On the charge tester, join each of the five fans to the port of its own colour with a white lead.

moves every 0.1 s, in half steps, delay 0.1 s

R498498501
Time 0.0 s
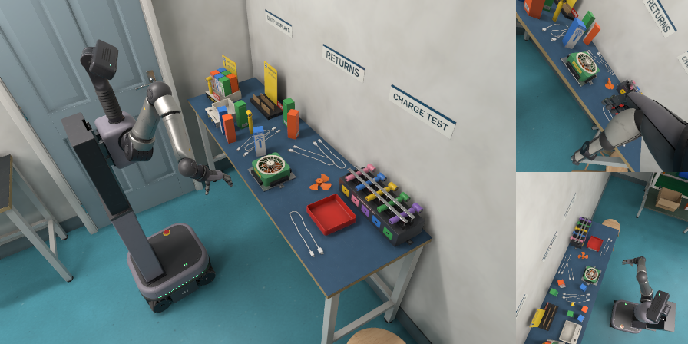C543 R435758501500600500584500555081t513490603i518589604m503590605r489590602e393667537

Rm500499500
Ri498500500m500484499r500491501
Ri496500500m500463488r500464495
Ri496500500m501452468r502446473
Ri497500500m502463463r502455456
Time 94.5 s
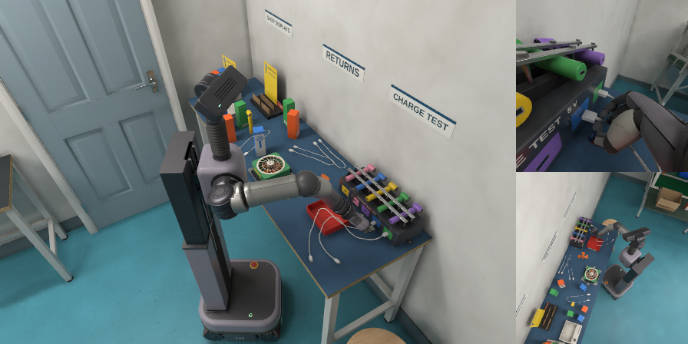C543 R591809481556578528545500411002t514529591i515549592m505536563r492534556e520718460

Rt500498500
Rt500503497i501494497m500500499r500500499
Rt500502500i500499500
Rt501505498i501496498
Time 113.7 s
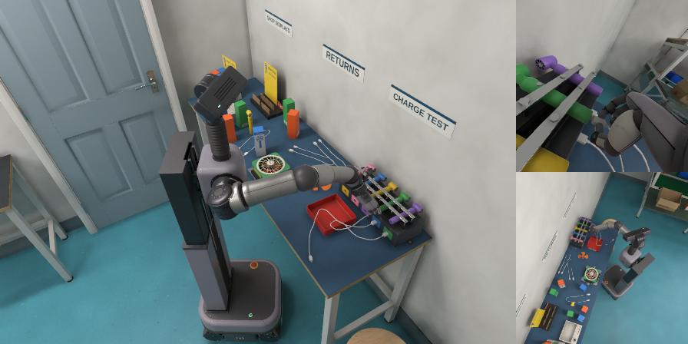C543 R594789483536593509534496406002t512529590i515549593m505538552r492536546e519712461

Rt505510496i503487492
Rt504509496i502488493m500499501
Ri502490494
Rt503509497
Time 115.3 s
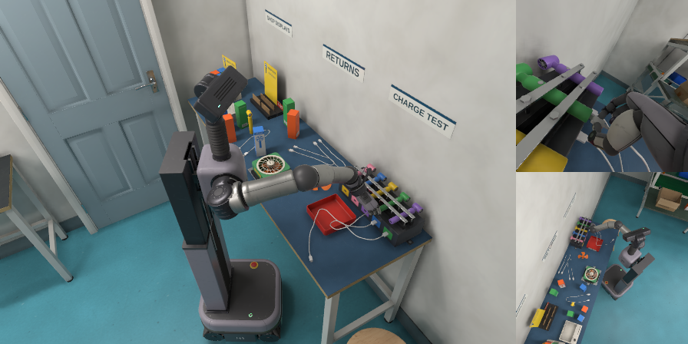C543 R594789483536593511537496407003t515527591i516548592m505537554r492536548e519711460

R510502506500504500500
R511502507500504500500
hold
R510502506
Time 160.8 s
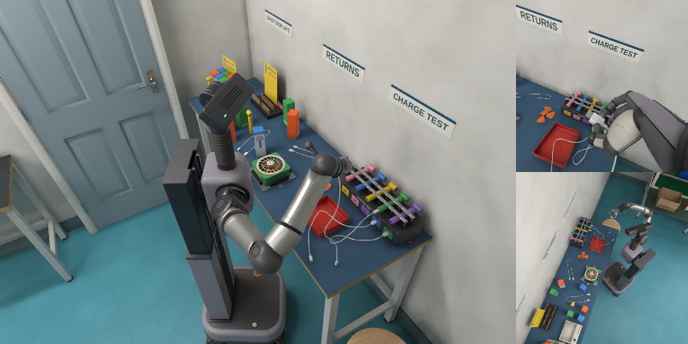C543 R544707463482586549594500534005t515526591i515550592m505538553r492536547e487704381

R498580575496544498500
R501566562497548499500
R501558553497552499500
R502554547497552499500
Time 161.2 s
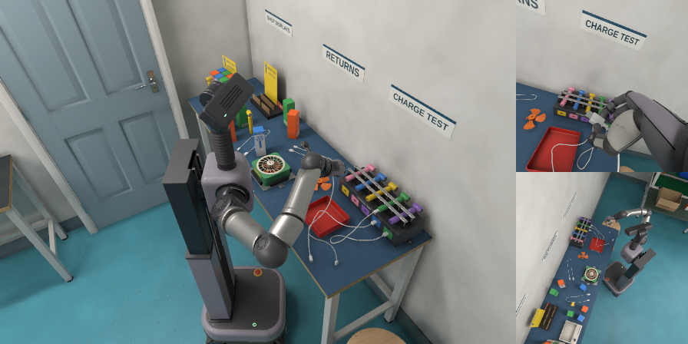C543 R544721475493587548599500514005t515526591i515550592m505538553r492536547e491701384

R502552547497554499500
R502552547497554499500e550462566
R502552547497554499500
R501554546496554500500
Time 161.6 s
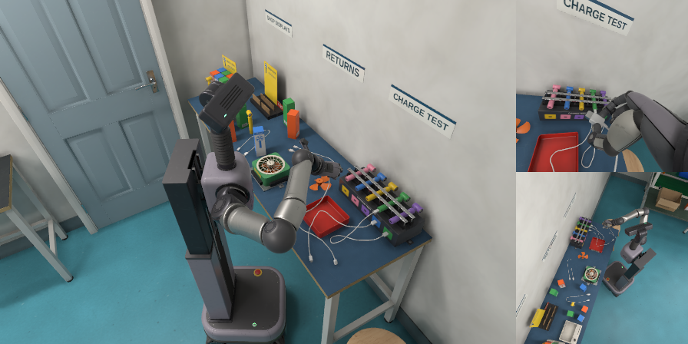C543 R545730482507588547599500486005t515526591i515550592m505538553r492536547e497694393

R501554546497554499500
R501552546496554500500
R500552547498554501500
R500552547497552502500
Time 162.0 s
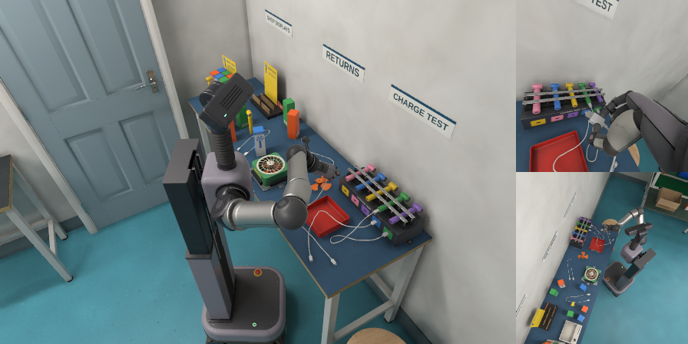C543 R545739489520589541591500458005t515526591i515550592m505538553r492536547e506689407

R500554544497552502500
R502554543497552502500
R503556545497554502500
R506556545498552501500
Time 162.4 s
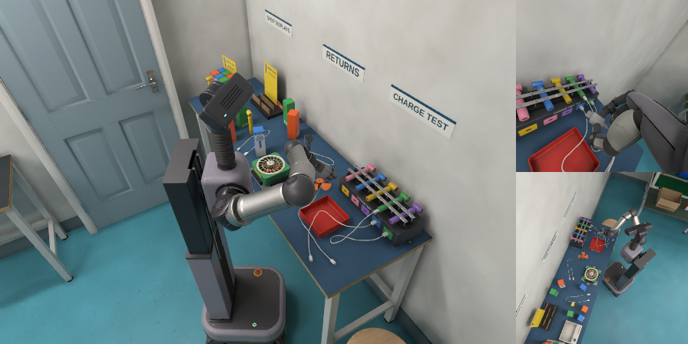C543 R546747496529590533575500434005t515526591i515550592m505538553r492536547e513687426

R508560546498552501500e530540610
R514566547498552504500
R525574546498550504500
R544588544499538505500
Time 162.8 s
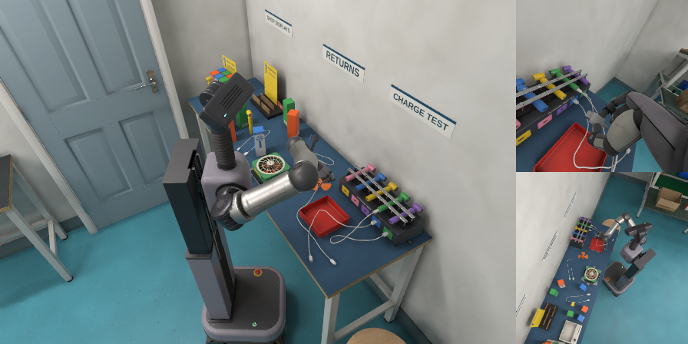C543 R548757502536591522553500415005t515526591i515550592m505538553r492536547e518692443

R561602534499526505500
R575610514497512506500
R580612490497502506500
R578612466497494506500
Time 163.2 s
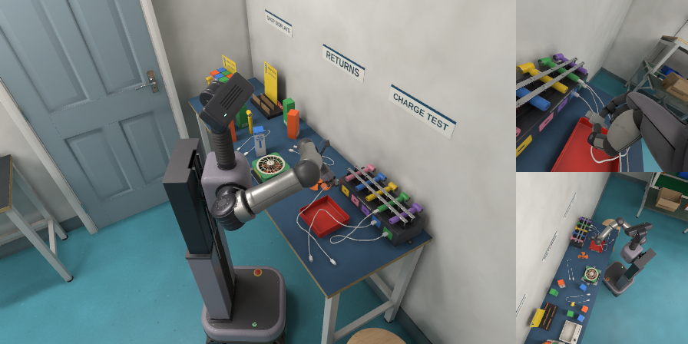C543 R556772508536592514536500407005t515526591i515550592m505538553r492536547e521704456

R575610449498490504500
R570606445499488503500
R565600448499490503500e515568470
R558586461
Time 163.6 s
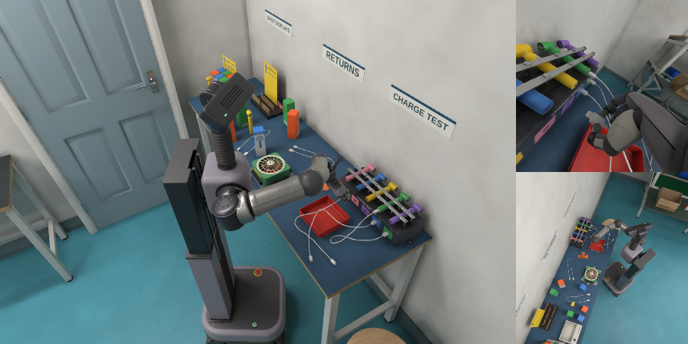C543 R568789502533594514540499408005t515526591i515550592m505538553r492536547e524714455

R552572474498496501500
R546558487
R539548496
R535540500
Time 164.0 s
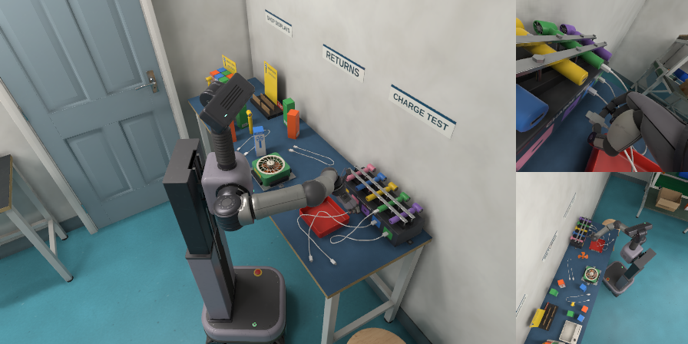C543 R577802497531594514542499409005t515526591i515550592m505538553r492536547e525724454

R532534502
R522522501
hold
R503504501
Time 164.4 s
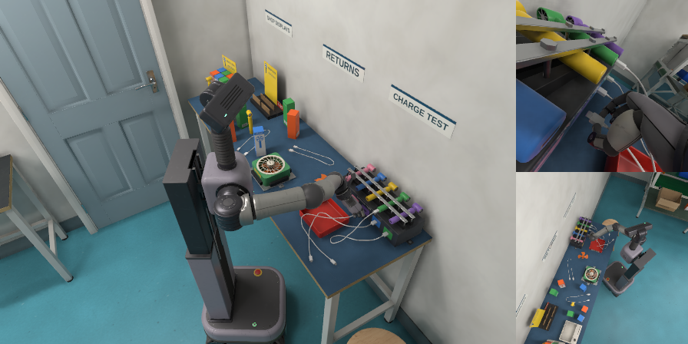C543 R583808497531594514543499410005t515526591i515550592m505538553r492536547e524731457

hold
hold
hold
R498498501
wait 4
R497498499
hold
hold
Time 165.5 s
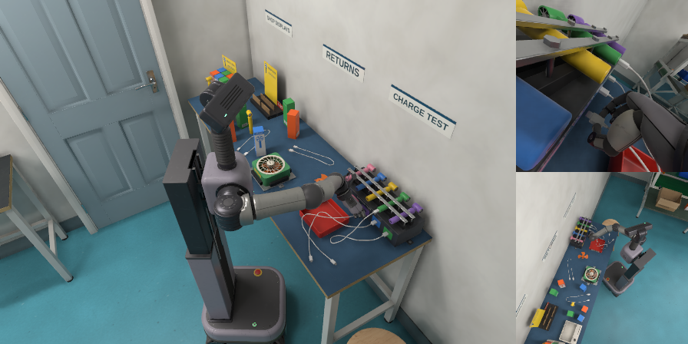C543 R583809497531594514543499410005t515526591i515550592m505538553r492536547e524731457

hold
R500498500504498495500t501511495
R501498502507496491500
R504498502507496491500
R504498502506498494500
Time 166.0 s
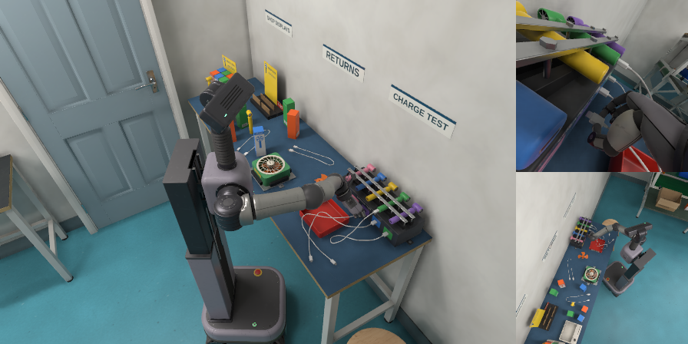C543 R584809497534593516544500410005t515526591i515550592m505538553r492536547e524731456

R504498502
R505498504
R505498504
hold
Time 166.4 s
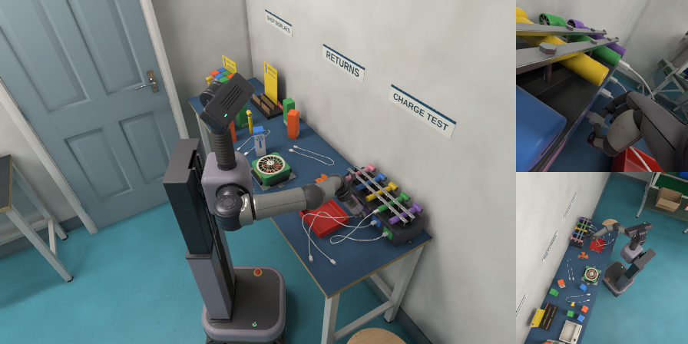C543 R584809497535592518544501410005t515526591i515550592m505538553r492536547e524730456

hold
R501498502
hold
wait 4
R500498500500502500500t502517491i503484489
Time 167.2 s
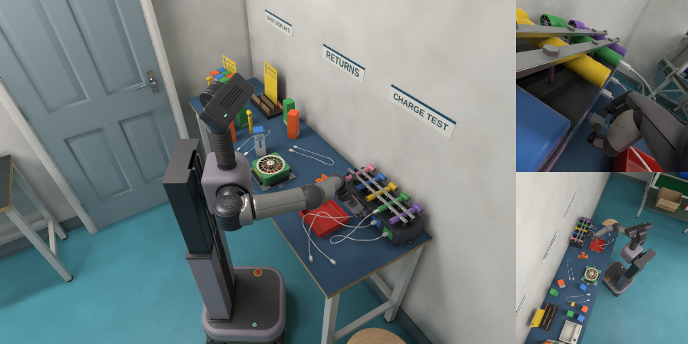C543 R585809498535592518544501410005t514526591i515550592m505538553r492536547e524731456

R499498503500504500500t503519489i504482487
R502498503499506498500t503520488i504481486
R503500505501506497500
R506498506502508492500
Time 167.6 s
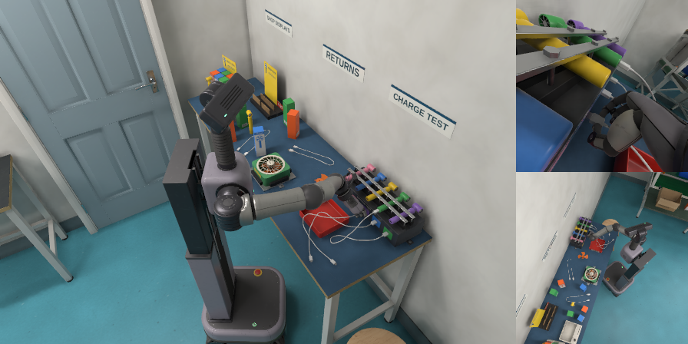C543 R585809498536592517542501409005t515526591i516550592m505538553r492536547e524731457

R506498506505510488500
R506498506505508488500
hold
hold
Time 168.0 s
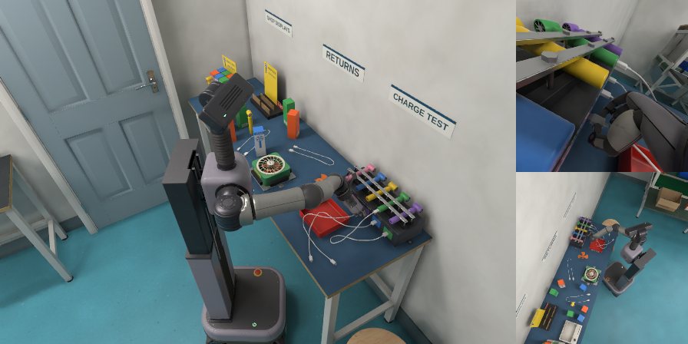C543 R586808498541590518538501408005t514526591i515550592m505538553r492536547e524732458

hold
hold
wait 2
R505500504508504498500t505527482i506475479
R507500505515508494500t506528480i507474477
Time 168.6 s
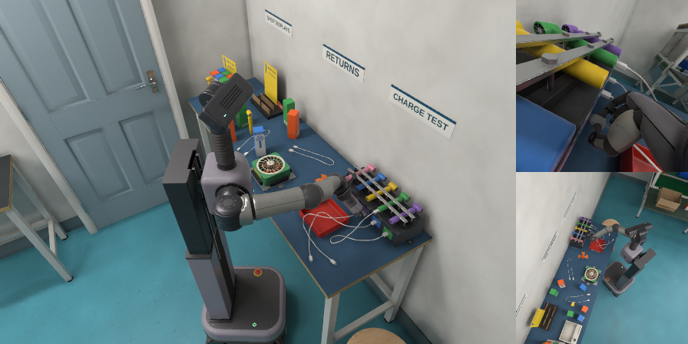C543 R586808499542589518538501407005t514526591i515550592m505538553r492536547e524732458

R509502507508508486500
R510500508498508480500t506528479
R512500509502504487500
R515500510511504496500
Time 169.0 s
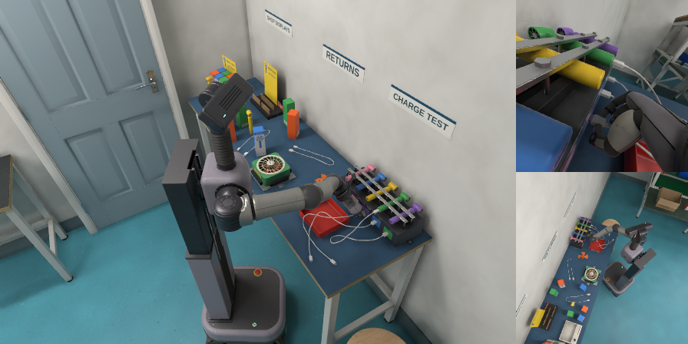C543 R586808499549585519534501406005t513527591i515551592m505538553r492536547e524733459

R517500509508500498500
R515500510495500496500
R512498509495500496500
R510498508503500501500
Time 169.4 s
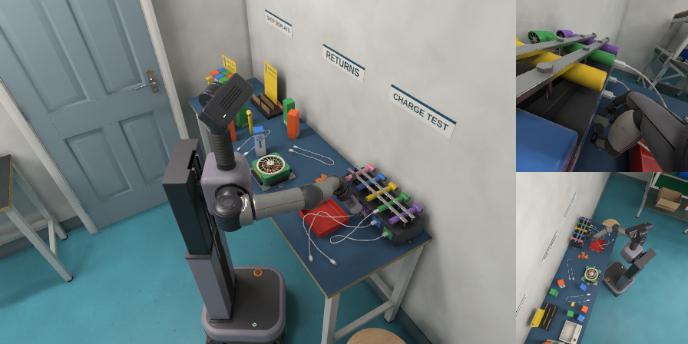C543 R588808500551584520533502406004t512528590i515552592m505538553r492536547e523734459

R507498505509500504500
Rt508526481i508472475
hold
hold
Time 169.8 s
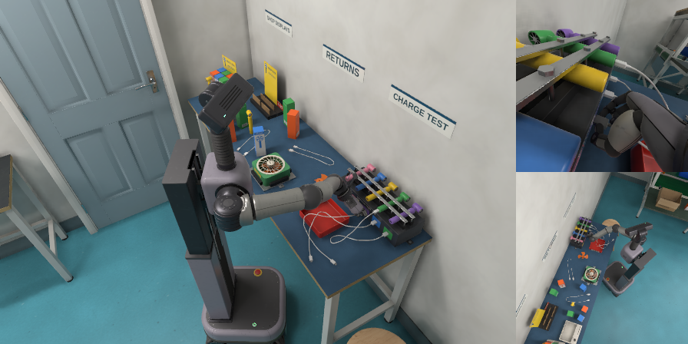C543 R588808500550584522533506406004t512528590i515552592m505538553r492536547e523734459

R504498502496494498500t507521487i506477483
R503500501491488496500t503508497i502491496
R501500497491484496500t500499500i500501500
R498500497493484500500t500498500i500502500
R498500497495488503500t499496500i499504500
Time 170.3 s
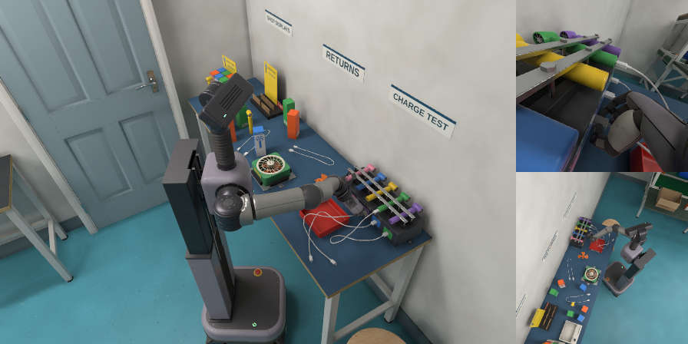C543 R588808500550584522537502407005t512527590i515552593m505538553r492536547e524733459

R497496495496492505500t500496500i499505500
R491476493t501491501i499507499m500499504r500499504
R482454492500496500500t502494500m500500505
R462436483501496495500i500503499m500500506r500499504
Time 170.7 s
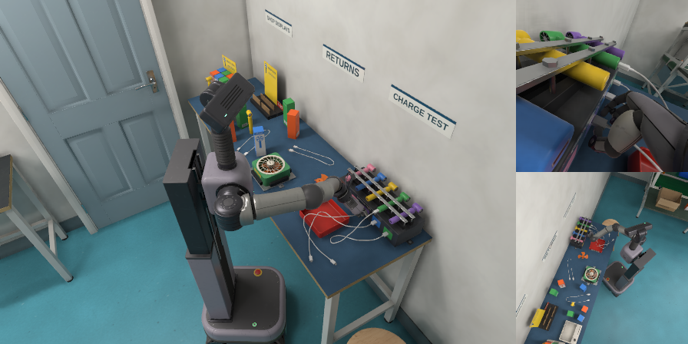C543 R588808499547585523542501409012t511522591i514557592m505537553r492536548e524731457

R442428472503496489500m500500505r500499504
R434434467505496488500t501501500m500500504r500499504
R439446471505496488500m500499503r500499504
R458466480
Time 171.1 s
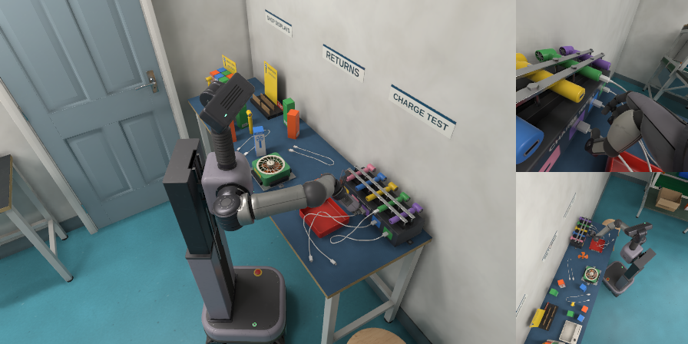C543 R581798495550583525544500410018t513518590i514560591m505537560r492534553e525720449

Rm500500501
Rm500500501
hold
hold
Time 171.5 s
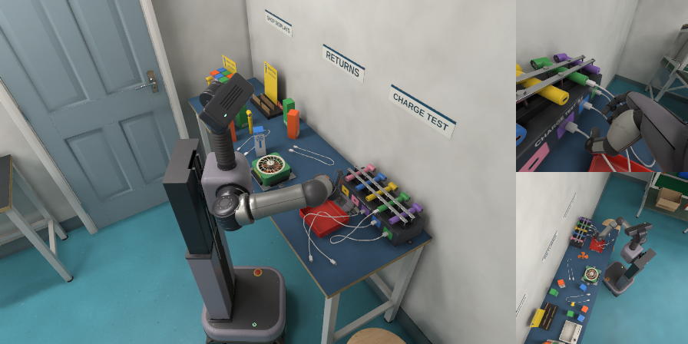C543 R576794493553581527545500411016t514519591i514560591m505537562r492534556e525715446

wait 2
R509516507501500497500t501505500i501495500
R520534514502500496500
R530552520503500494500i500495500
R533560520503500494500t500499500i499500500
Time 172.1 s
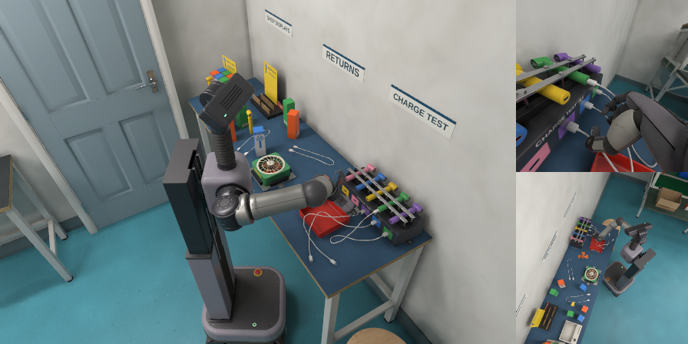C543 R577795494553580527545500411012t514522591i515557591m505536562r492534556e525717447

R529558518503500494500t500505497i501494497m500500499r500500499
R521552513t500499500i500499500m499500500r499500500
R515542510t500504498i501494498m500500499r500500499
R510536506t501510496i502489496m500500498r500500498
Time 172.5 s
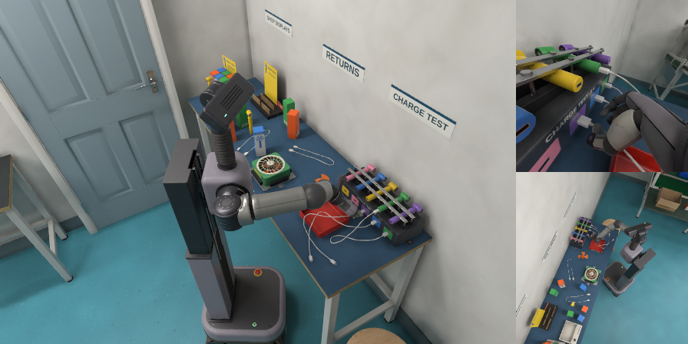C543 R582805497556578528545500411006t515526589i515552590m505536562r492534555e525725452

R505524504t500499501i500502501m500500501r500500501
Rt500497502i499505502m500500501r500500501
hold
Rr500500501
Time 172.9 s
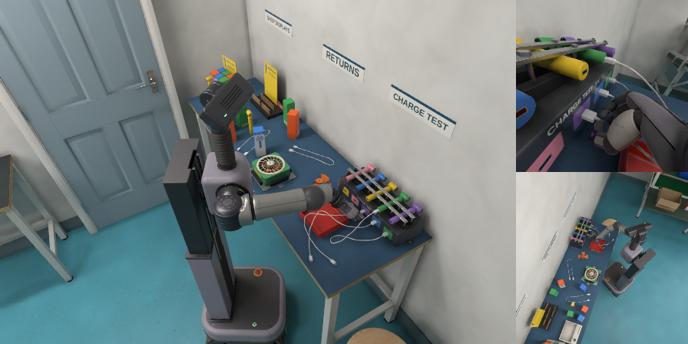C543 R583809497556578528545500411003t515528589i516551590m505536562r491534555e525729453

hold
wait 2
Rt500505500i501495500
hold
Ri500495500
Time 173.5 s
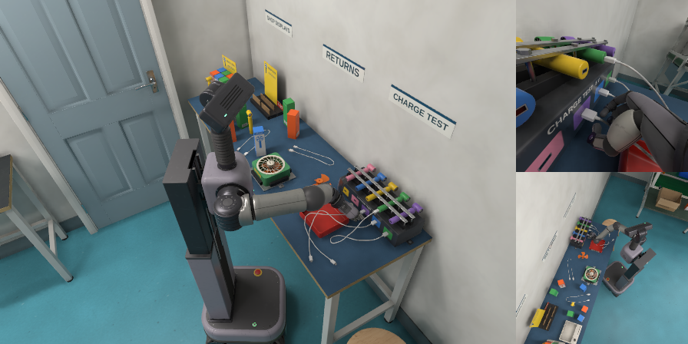C543 R583810497556578528545500411005t515527590i515552592m505536562r491534556e525730454

Ri500497500
hold
Rt500499500i500500501
Rt500503498i501494498m500500499r500500499
Rt500501500i500499500m500500501r501500500
Rt500505498i501495497m500500499r500500499
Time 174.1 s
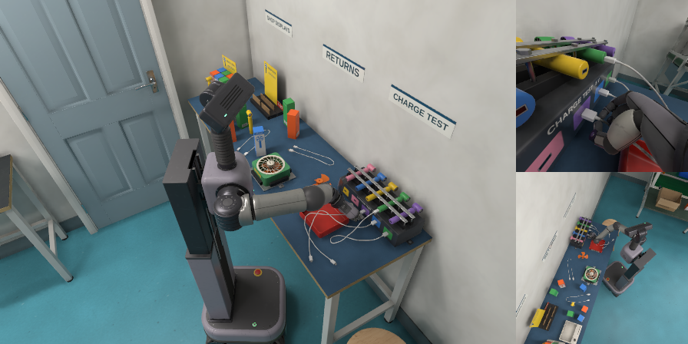C543 R583810497556578528545500411000t515530590i515548592m505536562r491534555e525730453

Rt500500501i500502501m500500501r500500501
hold
R501500502
R505500504
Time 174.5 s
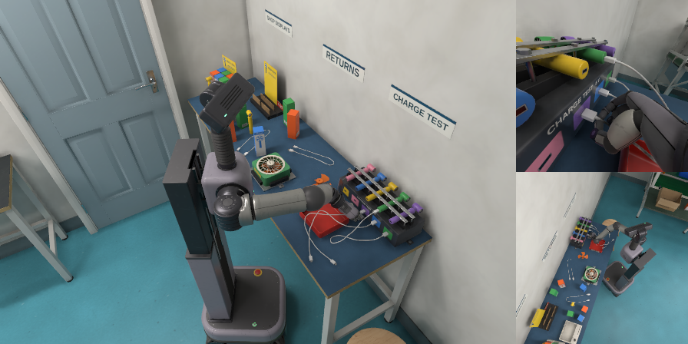C543 R583810497556578528545500411000t515532590i516547592m505536562r492534555e525730453

R509500507
R510498508
R511496510
R512496512i500500499
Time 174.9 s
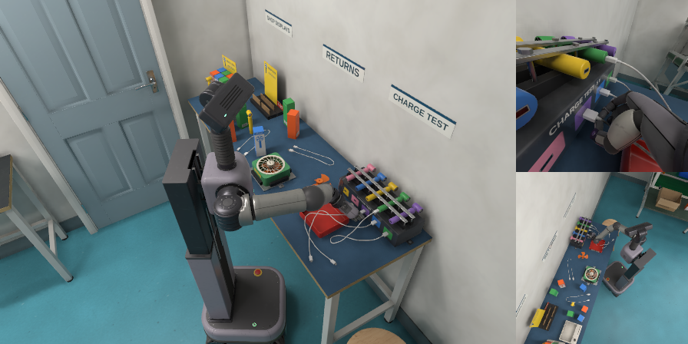C543 R584810498556578528545500411000t514531590i516548592m505536562r492534556e525730454

R514496512m500501500
R515496514t501499501
R518496515i500499500
R520496514t501501500i500497499r500500499
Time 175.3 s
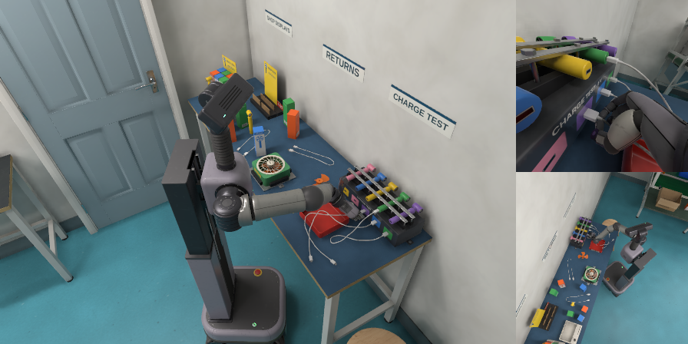C543 R584810498556578528545500411000t514532590i515549591m505537562r492534556e525731455

R520496514t502504498i501494497m500500498r500500498
R516496511t502508496i502490495m500500497
R511496507t502508496r500500497
R507494505i502490495m500500497
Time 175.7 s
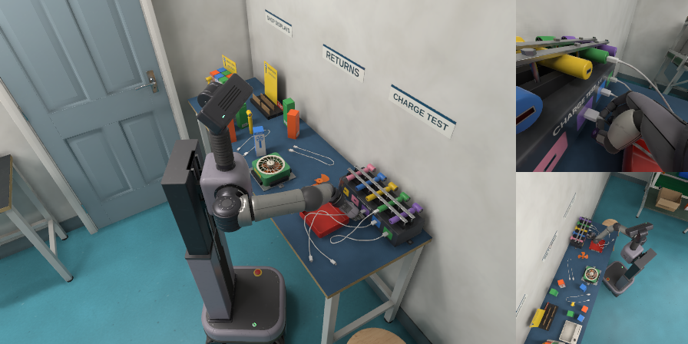C543 R584810498556578528544500410000t514534589i515549591m505537560r492534554e524731455

Rr500500498
Ri502491496m500500497r500500498
Rt502505497r500500498
Rt501505498i501493497m500500498r500500498
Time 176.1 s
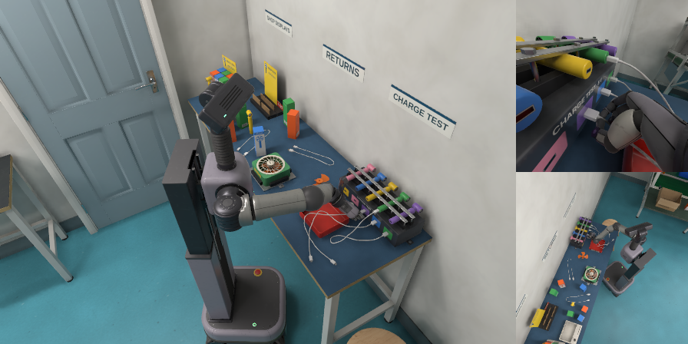C543 R584810498556578528544500410000t514535588i516548591m505537557r492534551e525731455

Rt501504498i501494497m500500498r500500498
Rt501503499i501495498m500500498
R506496503t500499500i500499499m500499500r500501500
R503496501t500491501i499506500m500499504r500500504
R501498497t499486502i498511500m500500505r500499505
R497498495t500485503i499512501r500500505
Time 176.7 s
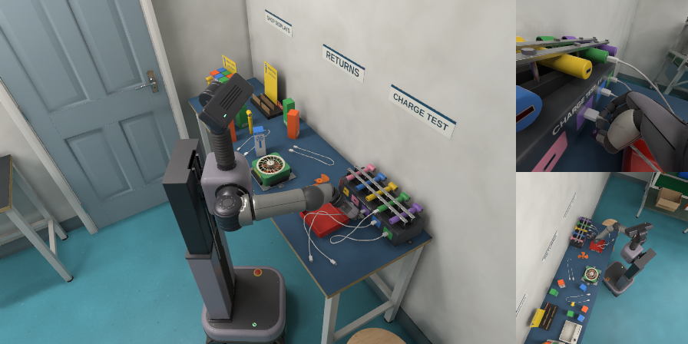C543 R584810498556578528545500411000t514533589i515548591m505537556r492534550e525730455

Rt500488502i499511500m500500506r500500503
R493496495t500495500i499504500
R491478496t500499499r500500501
R487458494i500498500
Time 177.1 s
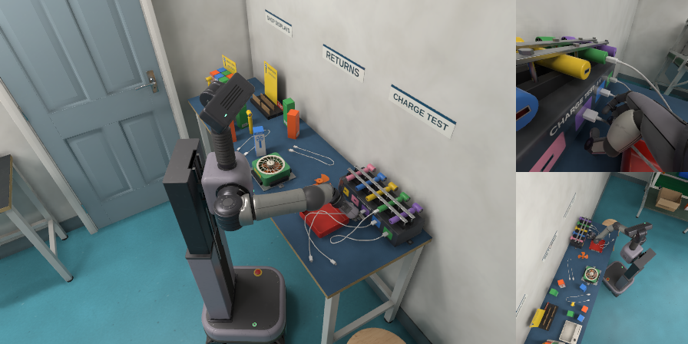C543 R584810498556578528545500411018t514518591i514561591m505536562r492534555e525730454

R474434487498500504500t500501500
R464422482497500506500m500500499
R458424480495498507500
R463438480497500506500
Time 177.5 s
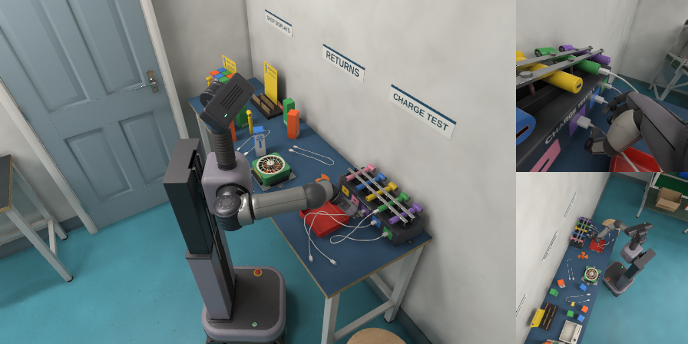C543 R581802496555579528545500411017t514519591i514560591m505536564r492534556e526722450

R474460487
hold
R495492499498500501500
hold
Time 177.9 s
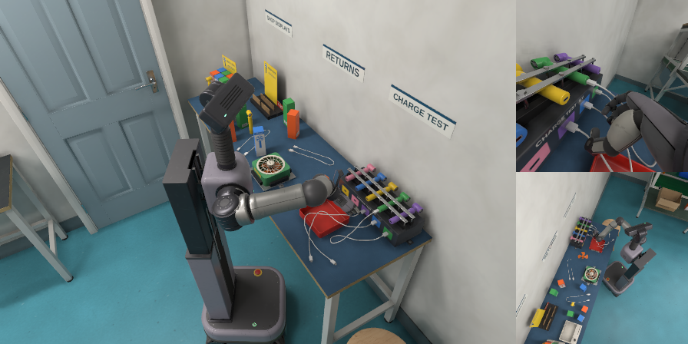C543 R576794493553581527545500411017t514519591i514559591m505536563r492534556e525715446

hold
hold
hold
R486504488499514503500t500502499i500498500e502512496
R473508474499528505500t501508498i501492498m500500498r500500498
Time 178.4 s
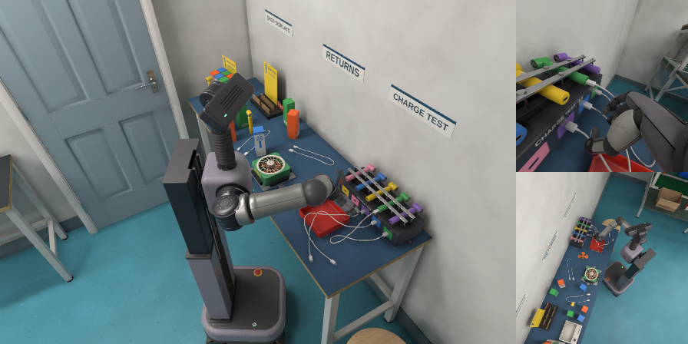C543 R576794493553581526545500411016t514519591i514559591m505536563r492534556e525715446

R462514462497540506500t500503499i500497499m500500499r500500499
R459516457498546508500t501510497i502491497m500500498r500500498
R458518455498548508500t500497501i500503501m500500501r500500501
R458518455498550508500i499504502
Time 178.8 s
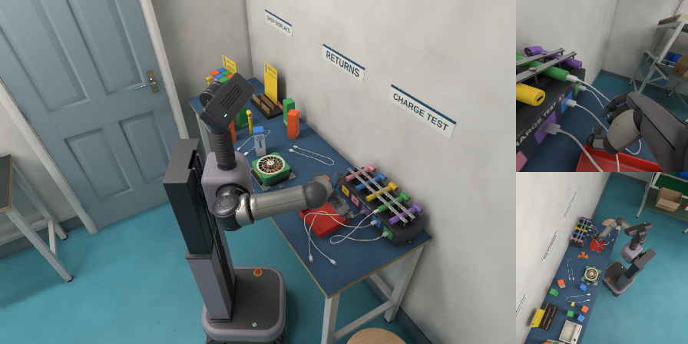C543 R571796487554583515526500403006t514526589i515552589m505536561r492534554e526717446

R457518454498550508500
R457516454498550508500
R457516454499548510500
R458516453501548509500
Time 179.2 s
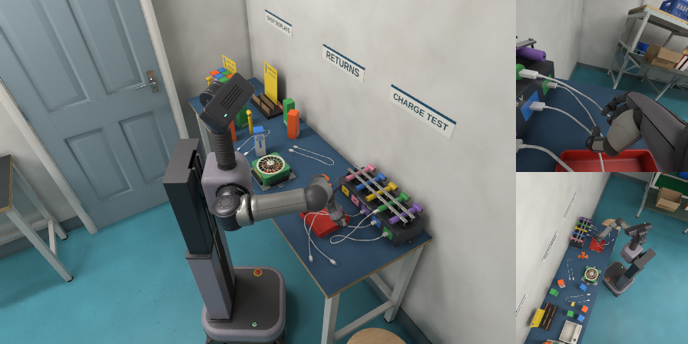C543 R564799479552585500499500400014t514521590i514558592m505536562r492534555e526720445

R458518453501550509500
R458518453502550508500
R458516453502550508500
R457516454503548510500
